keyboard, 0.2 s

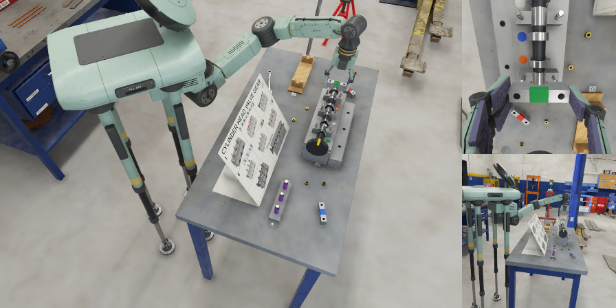R 409 904 1038, 0 100 1, -93 0 37, 75. Base. Camera 1107, -2 80 60, 100 3 0

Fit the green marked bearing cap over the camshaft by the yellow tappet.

> f4 w1 x9
